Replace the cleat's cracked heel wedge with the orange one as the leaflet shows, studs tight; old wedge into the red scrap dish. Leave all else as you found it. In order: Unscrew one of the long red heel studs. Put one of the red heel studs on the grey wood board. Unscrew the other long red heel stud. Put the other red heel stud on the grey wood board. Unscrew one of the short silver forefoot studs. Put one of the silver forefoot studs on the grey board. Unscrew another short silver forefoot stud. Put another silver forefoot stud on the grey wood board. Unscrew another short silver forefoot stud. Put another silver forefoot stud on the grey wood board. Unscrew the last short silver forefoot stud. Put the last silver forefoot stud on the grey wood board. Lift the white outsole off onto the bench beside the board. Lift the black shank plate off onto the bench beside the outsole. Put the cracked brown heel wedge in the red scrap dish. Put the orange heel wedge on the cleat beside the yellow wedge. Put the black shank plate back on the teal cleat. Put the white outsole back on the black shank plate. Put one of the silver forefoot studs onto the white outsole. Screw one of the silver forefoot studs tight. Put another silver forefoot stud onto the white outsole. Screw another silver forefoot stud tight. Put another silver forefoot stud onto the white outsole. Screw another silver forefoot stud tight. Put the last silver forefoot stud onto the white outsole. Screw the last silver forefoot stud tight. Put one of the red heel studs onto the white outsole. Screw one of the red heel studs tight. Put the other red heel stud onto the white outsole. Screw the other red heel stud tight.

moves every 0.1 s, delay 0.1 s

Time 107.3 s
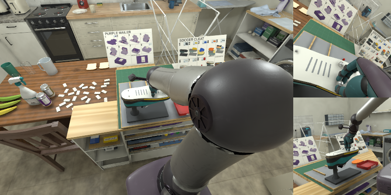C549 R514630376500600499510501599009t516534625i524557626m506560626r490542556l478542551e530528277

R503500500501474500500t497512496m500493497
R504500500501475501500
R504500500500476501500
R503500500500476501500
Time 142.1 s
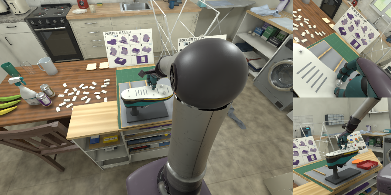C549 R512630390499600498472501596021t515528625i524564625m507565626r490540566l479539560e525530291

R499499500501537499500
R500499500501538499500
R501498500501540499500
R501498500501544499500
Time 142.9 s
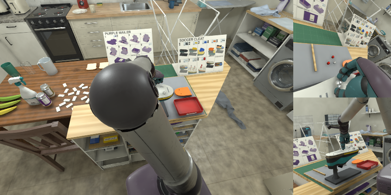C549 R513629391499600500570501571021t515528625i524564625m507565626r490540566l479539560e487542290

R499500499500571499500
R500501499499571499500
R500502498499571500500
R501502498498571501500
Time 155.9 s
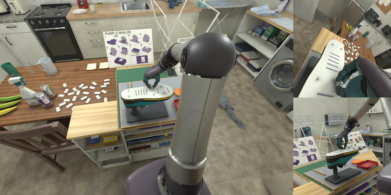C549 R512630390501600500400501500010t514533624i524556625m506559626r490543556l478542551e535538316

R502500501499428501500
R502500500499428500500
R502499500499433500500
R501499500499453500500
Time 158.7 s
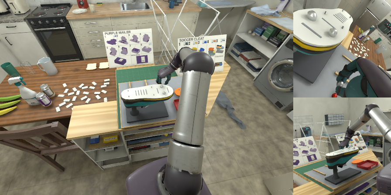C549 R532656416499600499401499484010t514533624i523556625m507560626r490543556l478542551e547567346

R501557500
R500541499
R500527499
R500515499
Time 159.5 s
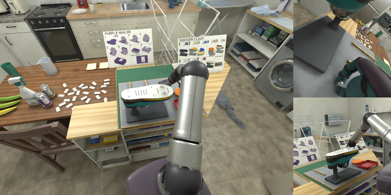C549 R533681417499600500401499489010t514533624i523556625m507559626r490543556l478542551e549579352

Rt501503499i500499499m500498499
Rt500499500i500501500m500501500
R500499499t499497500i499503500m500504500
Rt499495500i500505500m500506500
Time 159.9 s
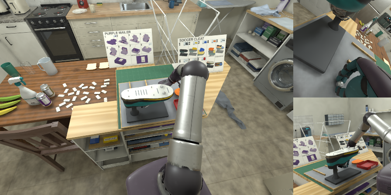C549 R533681417499600500401499489012t514532624i524557625m507560626r490543556l478542551e549579352

Rt500491500i500511500m500510500r500499504l500499504
Rt501491500r500499503l500499503
Rt502492500m500504500r500498507l501498506
Rt501500500m500500499r500499504l500500503
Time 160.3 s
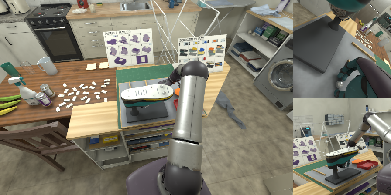C549 R533681417499600500401499489030t514523624i524568625m507570626r490542559l478541554e549579352

Rt500503500l500500503
Rm500499500r500500502l500500502
Rr500500502
R500498499r500500502
R500492499r500500502l500500501
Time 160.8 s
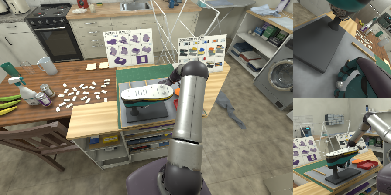C549 R533681417499600500401499489029t515525624i524569625m507569625r490541564l478540558e549579352

R500483499500501500500
R500468499500504500500
R500454499500509500500
R500437499500517500500l501499501
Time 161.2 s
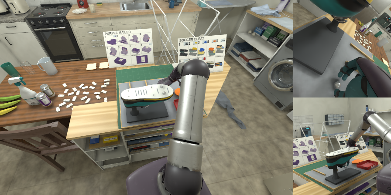C549 R533676417499600500400499490029t515525624i524569625m507569626r490541565l478540559e549576351

R500425498500524500500
R500415498500529500500e487445460
R500413498500532500500
R499416496499538500500
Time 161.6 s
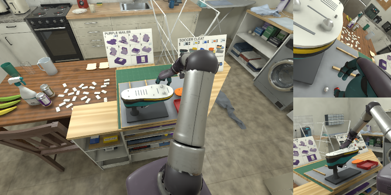C549 R533654417500600500401500513029t515525624i524569625m507569626r490541566l479539560e547560341

R499425492499544500500
R499442486500552500500
R498459481500558500500
R498475478500560500500
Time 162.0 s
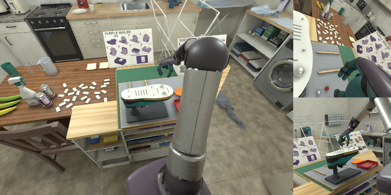C549 R533629415500600499418500557029t515525624i524569625m507569626r490541566l479539560e539543323

R498484478500560500500
R499491479501556500500
R499495481501551500500
R499497482501547499500
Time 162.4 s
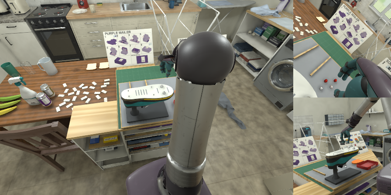C549 R532623408500600499471501596029t515525624i524569625m507569626r490541566l479539560e529534305

R498498482500545499500e458498478
R498498483500544499500e453503483
R498499483500545499500
R499499481500550498500
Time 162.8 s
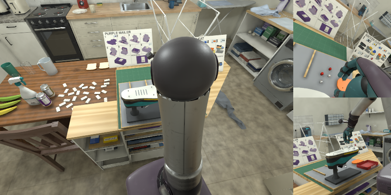C549 R531622403498600499522501598029t515525624i524569625m507569626r490541566l479539560e517532297

R499498478500556498500
R499497476500562498500
R499496475500565497500
R498497475499566498500
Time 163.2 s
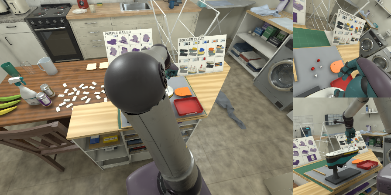C549 R531623396497600499573502568029t515525624i524569625m507569626r490541566l479539560e497538295

R498498474499566498500
R497499474499566499500
R498499474498566499500
R498501474498566499500
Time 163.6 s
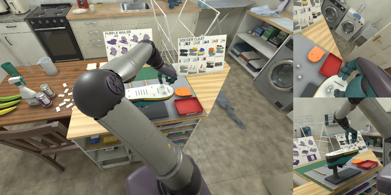C549 R530622388498600501600502501029t515525624i524569625m507569626r490541566l479539560e480550301

R498504475498565500500
R498509479498556500500
R498515485498545500500
R499518491498532500500
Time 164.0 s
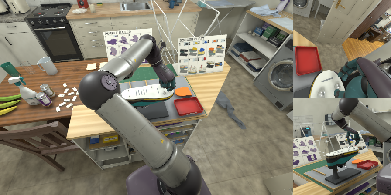C549 R530623380500600502576501435029t515525624i524569625m507569626r490541566l479539560e476560313

R500519495498522501500e499520523
R501514498498513501500e499514515
R501508499
hold
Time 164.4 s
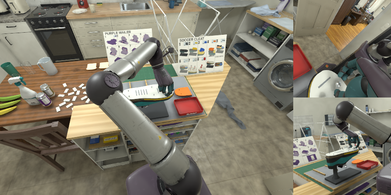C549 R529629378500600500553500415029t515525624i524569625m507569626r490541566l479539560e476566320

hold
hold
R501500499
hold
hold
R501500499
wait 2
R501501499t500505500i500497501m500494500
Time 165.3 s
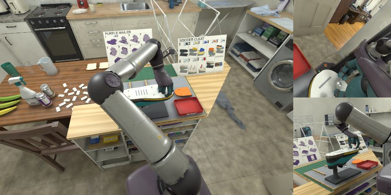C549 R529630378500600500552500414029t515525624i524569625m507569626r490541566l479539560e476567321

R501502499
Rt500505500i500496500m500494500
R501501499t500505500i500494500m500494500
Rt500504500i500494500m500494500
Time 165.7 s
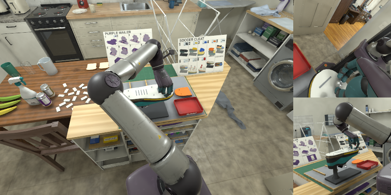C549 R529630378500600500552500414019t515530624i524565626m507562626r490541566l479539560e476567321

R501500499500499500500t500505500i500495500m500494500
Rt500500499i500494500m500499500
R501501499500498500500i500494499m500500499
R501501499500493500500i500494500
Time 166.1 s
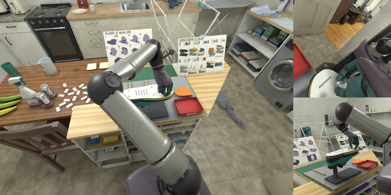C549 R529630378500600499552500415013t515531625i524559626m507559626r490541566l479539560e476567321

R501500499501487500500t500508499i499498499m499495499
R501500500501479500500t501515497i499496498m499492498r500500497l500500498
R501501500501471500500t502519495i498493497m499491497l501500497
R501500499500462500500i499492496m500492496r500500497
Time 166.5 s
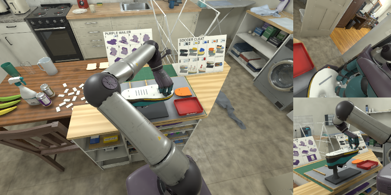C549 R529630378500600500565500424010t515532625i524558626m506557626r490541564l479539559e475566318

R501500499500454500500t501517495i498491497m500492496r500500497l501501497
R502500499500445500500r500500497
R502500500500438500500t498516494l500500498
R502500499500433500500r500500497l500500498
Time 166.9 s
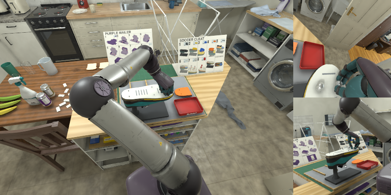C549 R529630378499600500594501467009t517533625i524558626m506556625r490540561l479540555e473558306

R502500499501432500500
R501500499501431500500r500501497l500501498
R501500499501431500500
R501500499501431499500
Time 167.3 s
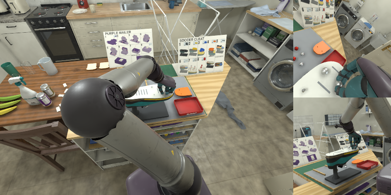C549 R529630378499600499591501541009t516533624i524558626m506557625r490541558l479540553e484544288

R501500499501434500500t498516495r499501499l500501499
R501501499501444500500
R501501499501457500500
R501500499501466500500t498516495r500501499l500501499
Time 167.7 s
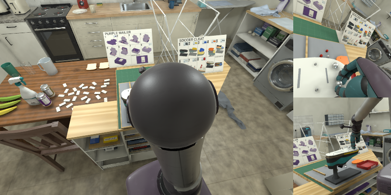C549 R529630379500600499542501591009t516533624i524558626m506557625r490542557l478541552e512531279

R501500499501470500500
R502500498500472501500
R502500498500473501500
R502500499500474501500
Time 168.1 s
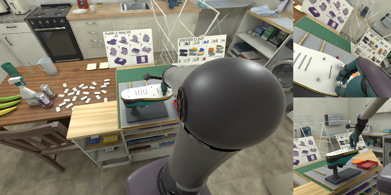C549 R529630378500600500509500600009t515533624i524558626m506557626r490543556l478542551e526528278

R502500499500474500500
R502500499500474501500e502501510
R502500499500473501500
R502500499500466501500
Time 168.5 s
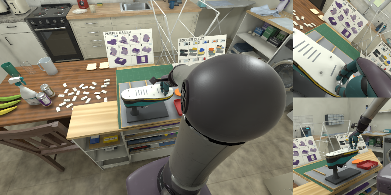C549 R529630378501600499479501598009t515534624i524558626m506557626r490543556l478542551e528528280

R501500499500457501500e497503531
R501500500500448502500t498514495i498490496m500490495r500501500
R501500500500440502500
R501500500500435502500
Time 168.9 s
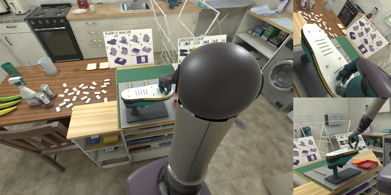C549 R529630378501600499436501577009t515534624i524558626m506558626r490543556l478542551e527529288

R502500499500432502500
R502500499500431502500
R502500499499431502500
R502500499499431502500e500525551
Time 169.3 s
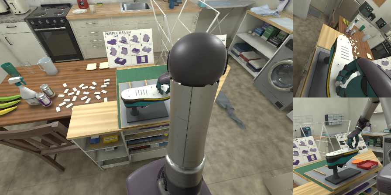C549 R528630378501600501401501512010t514533624i524557625m507557625r490543556l478542551e527534306

R502500499498431501500t501516495i499492497
R502499499498431501500
R502499499498431500500
R502499500499441500500e501513521
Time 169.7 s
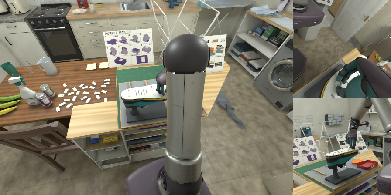C549 R528630378500600501421501439009t514533624i525557625m507557625r490543556l478542551e526541320

R502499500499462500500
hold
R502499500499494500500
hold
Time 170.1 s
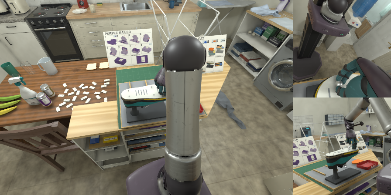C549 R529630378500600501453500412009t514533624i525557625m507558625r490543556l478542551e527544325

Rt502516495
Rt502512497i498494498m499491497
R502499499t501505499i499498499m500497499
R502498499t500499500i500501500m500501500
R502498499500506500500t500497500i500503500m500503500
R502498499500513500500t500495500i500504500m500505500
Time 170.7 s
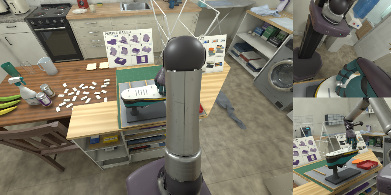C549 R529630378500600500454500411011t514532624i525559625m507559626r490543556l478542551e527544325

R501499498500530500500t500495500i500506500m500506499r500500503l500500502
R501499498500548500500t501498500i499505500m500506499r500498506l501498505
R501499499500561500500i499502500m500503499r500499504l501496505
R501499499500568501500t501501500m499500500r500498505l501498505
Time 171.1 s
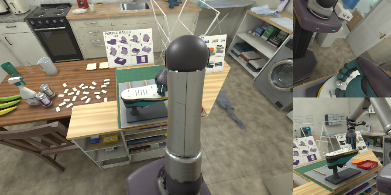C549 R529630378500600500425500433023t514528624i524565625m507566625r490542560l478541554e529541320

R500499499500570501500r500499504l500500503e500480462
R500499499500571501500r500498503l500500503
R500499499500571500500r500500502
R501499499500571500500r500500502
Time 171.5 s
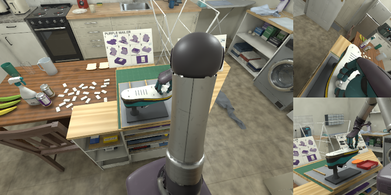C549 R529630378500600500400500495022t515528624i524564625m506565625r490541564l478540558e529536311

R501499498500571500500
R501499498501570500500
R501498498501561500500
R501499498501550500500
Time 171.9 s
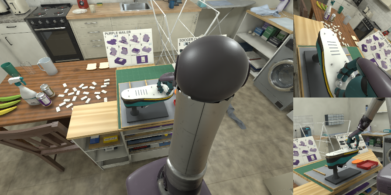C549 R529630378500600498426501568021t515528624i524564625m506565625r490540566l478539559e528530293

R501499499501542500500
R500499500501537500500
R499499500501533499500
R499498500501530499500
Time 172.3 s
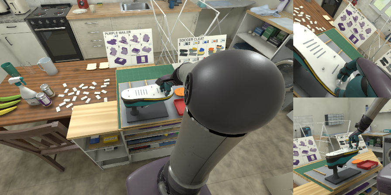C549 R529630378499600498471501596021t515528624i524564625m506565625r490540566l478539559e529528281

R499499501501527500500
R500499501501526500500
R500499501501526500500
R501499500501528500500
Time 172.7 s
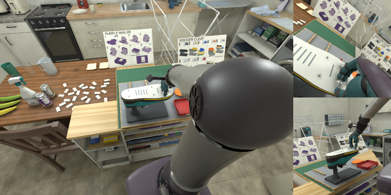C549 R529630378500600499502501600021t515528624i524564625m506565625r490540566l478539559e530528278

R501499500501531500500
R501499501501534500500
R501499501501536499500
R501499501500543499500
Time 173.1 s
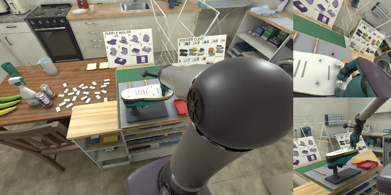C549 R529630378499600499539501592021t515528624i524564625m506565625r490540566l478539559e528528279

R501499501500554499500
R501499500500563500500
R501499500500568499500e451514541
R500499499500570499500
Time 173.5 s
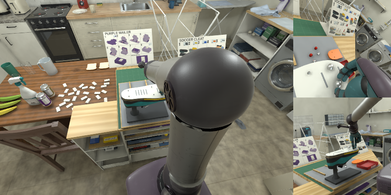C549 R529629378499600499578501562021t515528624i524564625m506565625r490540566l478539559e521529286

R500500499500571499500
R500500499500571500500
R500501499499571501500
R500501499499571501500
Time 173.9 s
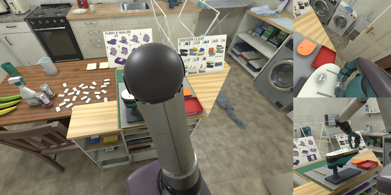C549 R529629378500600501599500488021t515528624i524564625m506565625r490540566l478539559e506536300

R500501499499570501500
R500500500499557501500
R501500500499536501500
hold
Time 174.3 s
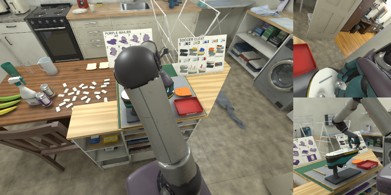C549 R529629378501600500564500423021t515528624i524564625m506565625r490540566l478539559e499545316

hold
hold
hold
Rt500505500i500495500m500495500
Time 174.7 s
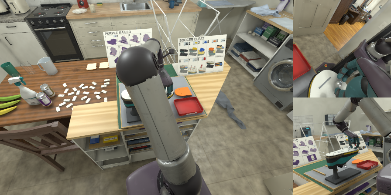C549 R529629378500600500551500414021t515528624i524564625m506565625r490540566l478539559e499547319

R501501499
Rt500505500i500495500m500495500
R501501499t500500499i500494500m500495500
R501501499500499500500t500499500i500495500m500495500
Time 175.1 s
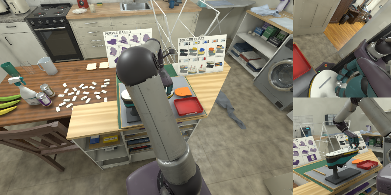C549 R529629378500600500552500414014t515532625i524560626m506560625r490540566l478539559e499547319

R501500499500498500500m501500500
R501500500501493500500t500507499i499499499m500499499
R501500500501485501500t501512497i499498498m500498498r500500497l501501498
R501500500500468501500t501512497i499497498m500496498
